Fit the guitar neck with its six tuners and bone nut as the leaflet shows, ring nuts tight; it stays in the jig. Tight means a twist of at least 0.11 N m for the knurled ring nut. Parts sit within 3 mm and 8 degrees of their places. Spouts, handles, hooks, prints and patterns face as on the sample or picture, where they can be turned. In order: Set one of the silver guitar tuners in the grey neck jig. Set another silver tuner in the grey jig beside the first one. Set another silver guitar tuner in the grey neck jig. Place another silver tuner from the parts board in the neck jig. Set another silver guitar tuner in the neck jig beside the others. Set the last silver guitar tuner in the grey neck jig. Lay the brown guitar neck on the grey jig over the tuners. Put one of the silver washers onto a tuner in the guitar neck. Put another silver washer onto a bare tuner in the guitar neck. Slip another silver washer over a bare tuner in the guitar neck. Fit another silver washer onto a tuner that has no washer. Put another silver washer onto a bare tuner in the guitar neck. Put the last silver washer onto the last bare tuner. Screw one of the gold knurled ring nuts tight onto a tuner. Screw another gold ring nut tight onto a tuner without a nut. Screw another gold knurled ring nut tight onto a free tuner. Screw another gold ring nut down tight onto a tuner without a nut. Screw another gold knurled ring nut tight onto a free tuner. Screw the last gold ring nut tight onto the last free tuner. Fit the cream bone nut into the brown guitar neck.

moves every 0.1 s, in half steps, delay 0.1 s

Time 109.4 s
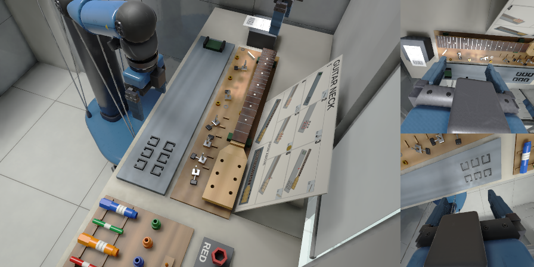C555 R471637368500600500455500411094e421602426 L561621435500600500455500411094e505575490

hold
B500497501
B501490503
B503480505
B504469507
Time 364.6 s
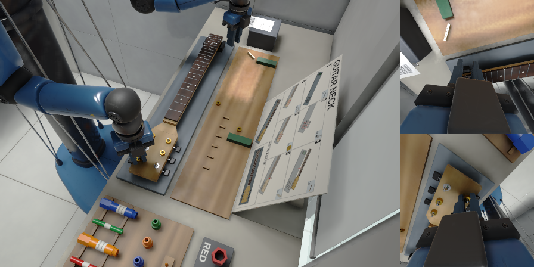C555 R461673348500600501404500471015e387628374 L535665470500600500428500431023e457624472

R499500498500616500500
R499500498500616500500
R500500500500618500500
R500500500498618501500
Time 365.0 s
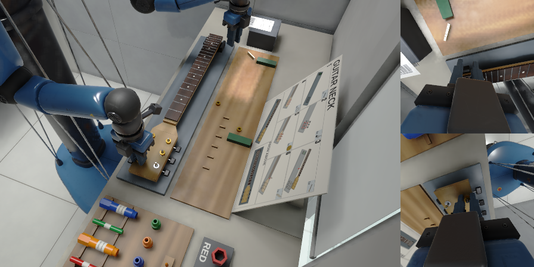C555 R461673348500600500417500556015e387628374 L535665470500600500428500431023e457624472

R500500500500618500500
R499500498500618500500
R497500499500608500500
R498500501500566500500
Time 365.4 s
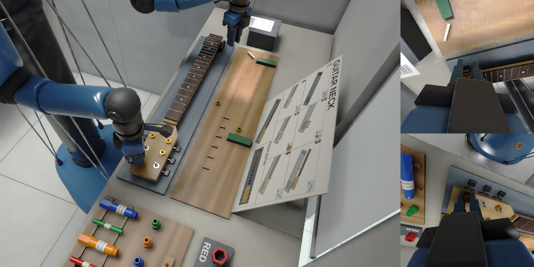C555 R461673347500600500492500600015e387628374 L535665470500600500428500431023e457624472

R498500501500524500500
hold
hold
R500500500501498502510
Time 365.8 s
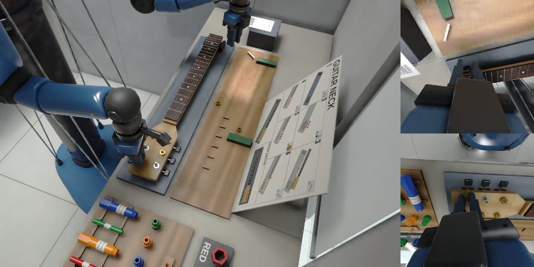C555 R461673347501600500512500599015e387628374 L535665470500600500428500431023e457624472

R500500500501500502505
R498500501500500500500
hold
hold
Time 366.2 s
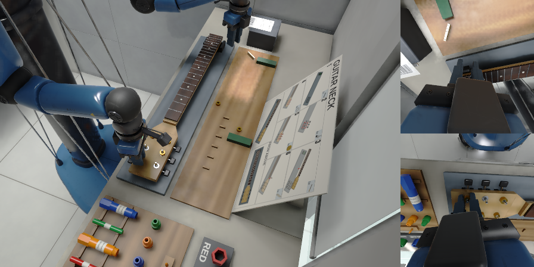C555 R461673348500600500511500599020e387628374 L535665470500600500428500431023e457624472

hold
R502500499500492500500
R502500499500450500500
R500498500500406500500
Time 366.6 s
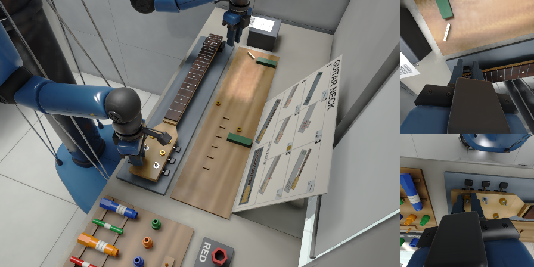C555 R461673348500600500504500600020e387628374 L535665470500600500428500431023e457624472

R500498500500388500500
R500498500500384500500
R500500500500382500500
R500500500500382500500
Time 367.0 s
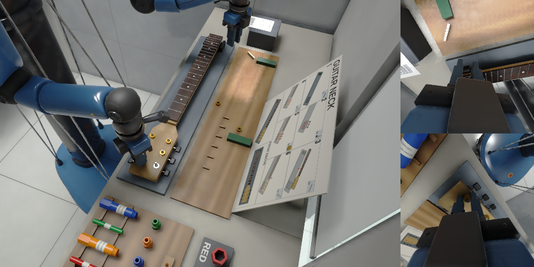C555 R461673348500600500427500568020e387628374 L535665470500600500428500431023e457624472

R498500501501384502500
R498500501501384502500
R500500500500384500500
R500498500500382500500
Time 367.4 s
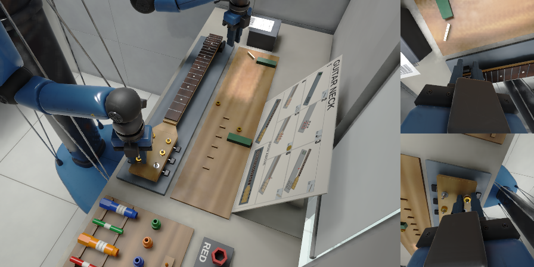C555 R461673348500600500401500486020e387628374 L535665470500600500428500431023e457624472

R500498500500382500500
R500500500500382500500
R499500498500382500500
R499500498500384500500
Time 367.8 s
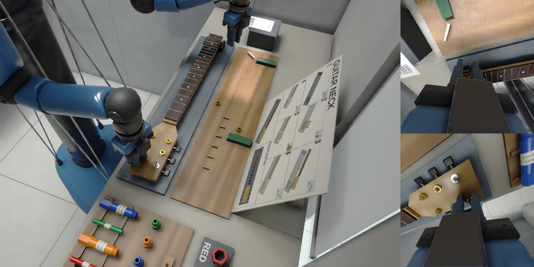C555 R461673348500600500450500414020e387628374 L535665470500600500428500431023e457624472

R500500500500384500500
R500500500500384500500
R500500500500384500500
R500498500500382500500
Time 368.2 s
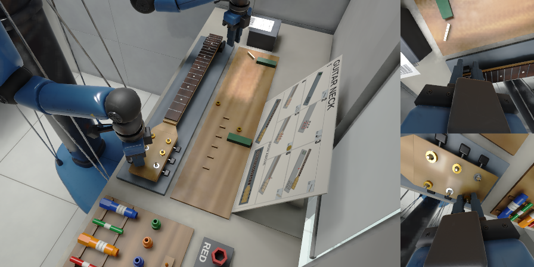C555 R461673347500600500536500407020e387628374 L535665470500600500428500431023e457624472

R500498500500382500500
R500500500498382501500
R500500500498384501500
R498500501500384500500
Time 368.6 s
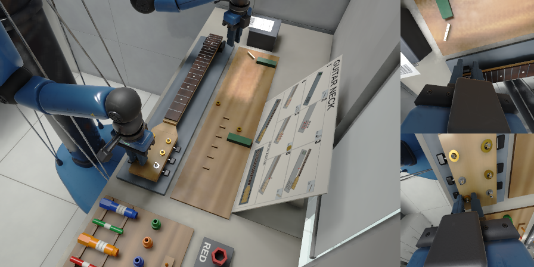C555 R461673347500600499595500470020e387628374 L535665470500600500428500431023e457624472

R500500500500382500500
R500500500500382500500
R500498500500384500500
R500498500500392500500
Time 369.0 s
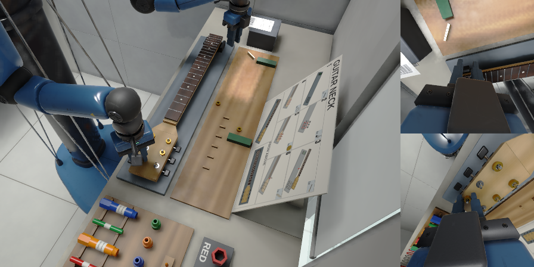C555 R461673347500600500583500556020e387628374 L535665470500600500428500431023e457624472

R500500500500432500500
hold
hold
hold
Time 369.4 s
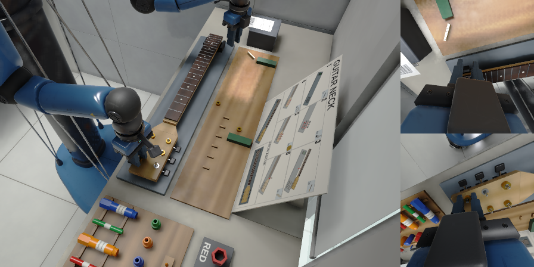C555 R461673347500600500554500584020e387628374 L535665470500600500428500431023e457624472

R500500500500500500480
hold
hold
hold
hold
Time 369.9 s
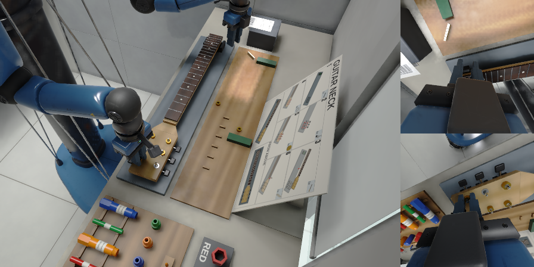C555 R461673347500600500554500584014e387628374 L535665470500600500428500431023e457624472

hold
R498498501500526500500
R498500501500574500500
R500500500500606500500
R500500500500616500500
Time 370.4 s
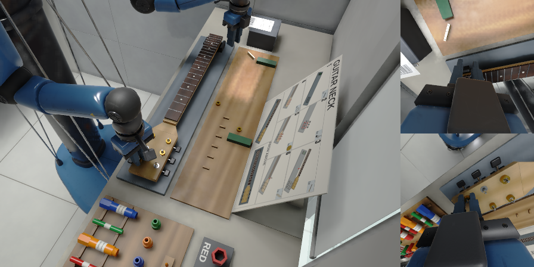C555 R461673347500600500574500567014e387628374 L535665470500600500428500431023e457624472

R500500500500618500500
R500500500500618500500
R500500500500616500500
R500500500500616500500
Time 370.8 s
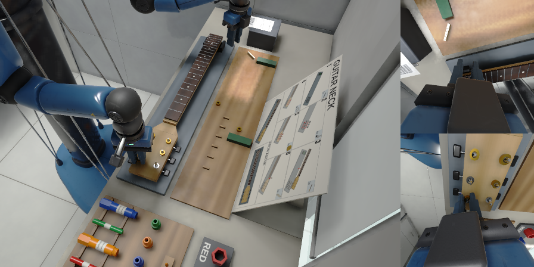C555 R461673347500600500599500484014e387628374 L535665470500600500428500431023e457624472

R500500500500618500500
R500500500500618500500
R500500500500616500500
R500500500500616500500
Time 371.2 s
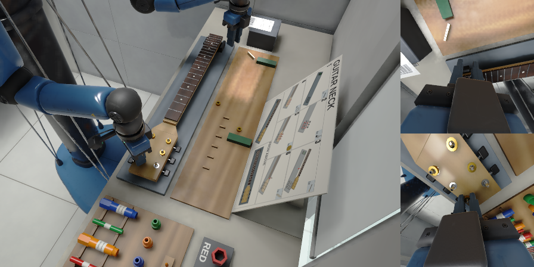C555 R461673347499600500549500413014e387628374 L535665470500600500428500431023e457624472

R500500500500618500500
R500500500500618500500
R500500500500616500500
R500500500500616500500
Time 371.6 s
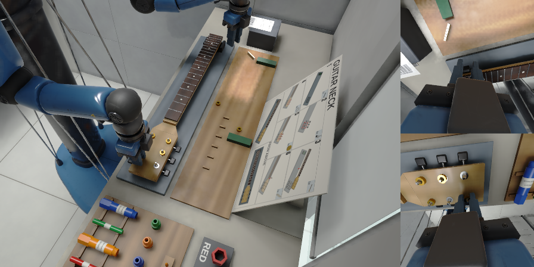C555 R461673348499600500463500407014e387628374 L535665470500600500428500431023e457624472

R500500500500618500500
R500500500498618501500
R500500500498616501500
R500500500500616500500
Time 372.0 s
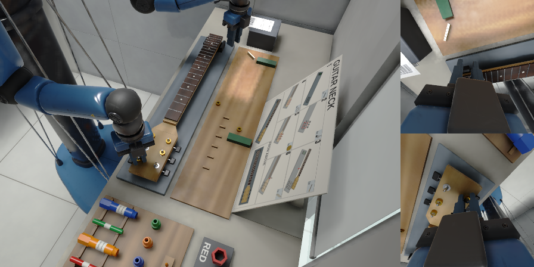C555 R461673348499600500402499482014e387628374 L535665470500600500428500431023e457624472

R500500500499616498500
R499500498500618500500
R499500498500618500500
R500500500500618500500
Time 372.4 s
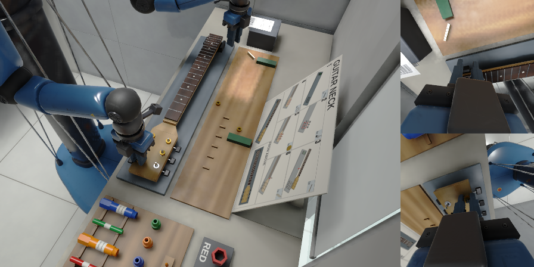C555 R461673348500600500417500556014e387628374 L535665470500600500428500431023e457624472

R500500500500616500500
R500500500500616500500
R500500500500590500500
R498500501500544500500
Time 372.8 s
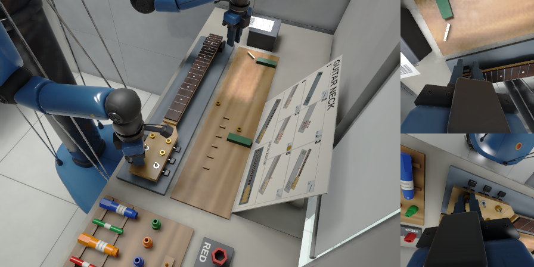C555 R461673348500600500492500600014e387628374 L535665470500600500428500431023e457624472

hold
hold
R500500500500498500510
R500500500500500500505
R500500500500500500500
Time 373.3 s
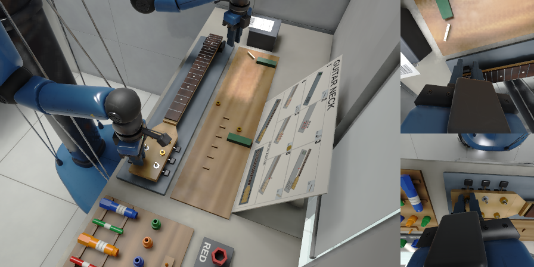C555 R461673348500600500511500599014e387628374 L535665470500600500428500431023e457624472

hold
R500500500500492500500
R500498500500450500500
R498498501500406500500
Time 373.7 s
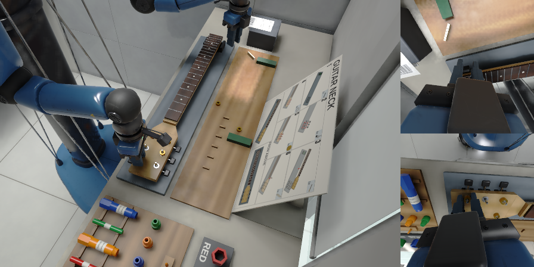C555 R461673348500600500509500600019e387628374 L535665470500600500428500431023e457624472

R500498500500388500500
R500500500500384500500
R500500500500384500500
R500500500500384500500
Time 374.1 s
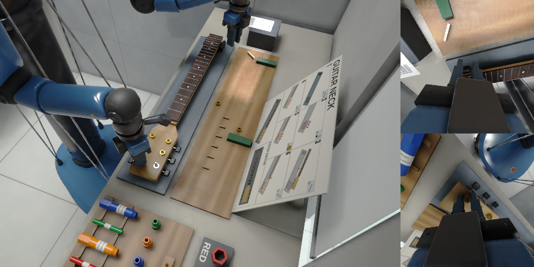C555 R461673348500600500435500576019e387628374 L535665470500600500428500431023e457624472

R500498500500382500500
R500498500500382500500
R500500500500384500500
R499500498500384500500
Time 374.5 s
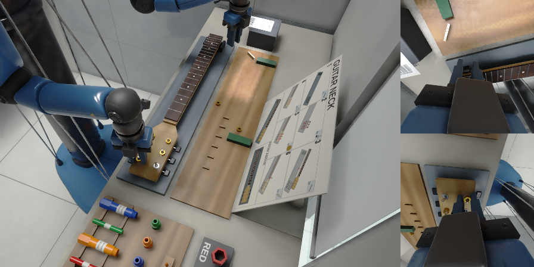C555 R461673348500600500400500497019e387628374 L535665470500600500428500431023e457624472

R499500498500384500500
R500500500500384500500
R498500501500382500500
R498498501500382500500
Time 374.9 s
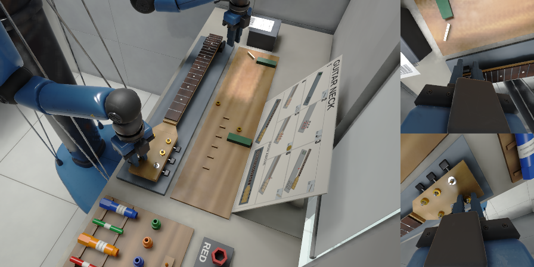C555 R461673347500600500439500421019e387628374 L535665470500600500428500431023e457624472

R500498500500384500500
R500500500500392500500
R500500500498432501500
R500500500
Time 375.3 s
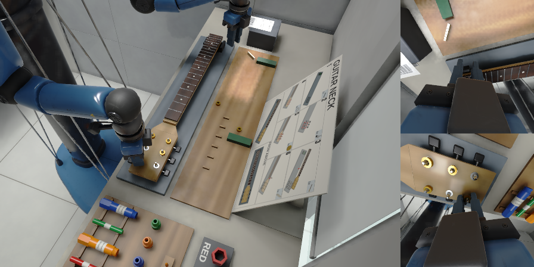C555 R461673347500600500522500402019e387628374 L535665470500600500428500431023e457624472

R500500500500498500500
hold
R500500500500500500481
hold
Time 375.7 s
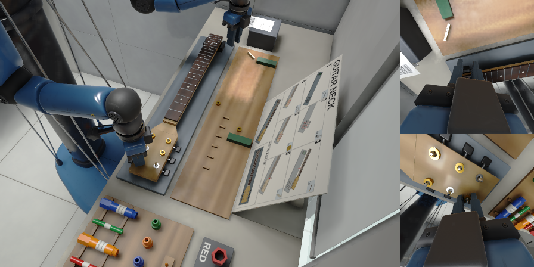C555 R461673347500600500532500405019e387628374 L535665470500600500428500431023e457624472

hold
hold
R500498500500508500500
R500500500500544500500
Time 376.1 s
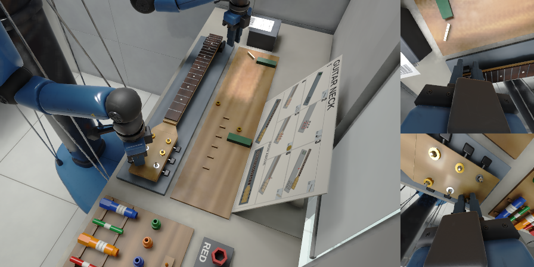C555 R461673347499600500531500405015e387628374 L535665470500600500428500431023e457624472

R500500500500582500500
R500500500500598500500
R500500500500600500500
R500500500500600500500
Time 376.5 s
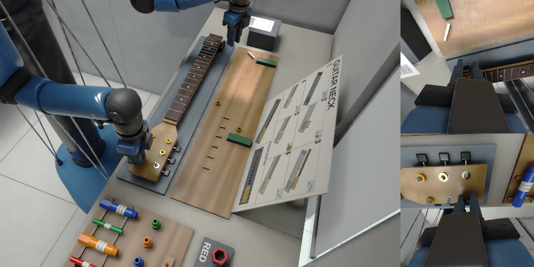C555 R461673348499600500471500404015e387628374 L535665470500600500428500431023e457624472

R500500500500600500500
R500500500499600498500
R500500500499600498500
R500500500500602500500
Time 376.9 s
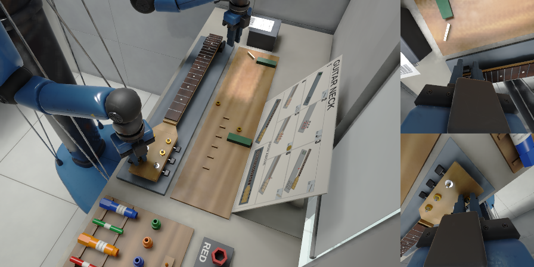C555 R461673348500600500413500451015e387628374 L535665470500600500428500431023e457624472

R500500500500602500500
R499500498500600500500
R499500498500594500500
R500500500500560500500
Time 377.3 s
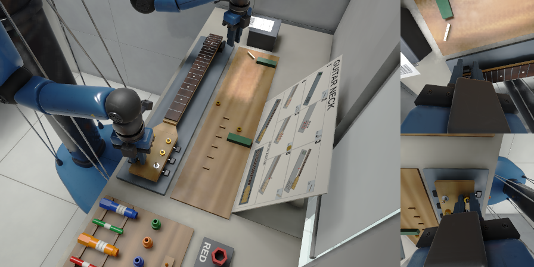C555 R461673347500600500403500524014e387628374 L535665470500600500428500431023e457624472

R500500500500522500500
hold
hold
R500500500500502500510
R500500500500502500508
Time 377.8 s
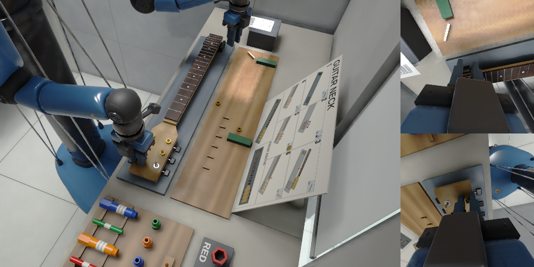C555 R461673347500600500409500541015e387628374 L535665470500600500428500431023e457624472

hold
hold
hold
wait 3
R498482501
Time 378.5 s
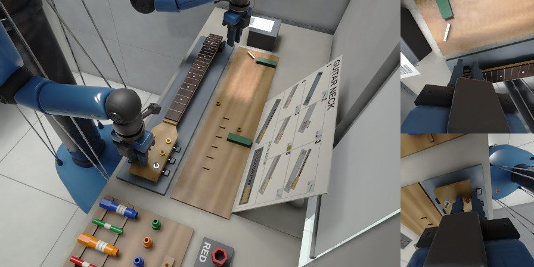C555 R461673347500600500409500542023e387628374 L535665470500600500428500431023e457624472

R503468501500496500500
R520468508500482500500
R540474519500466500500
R567486530500442500500
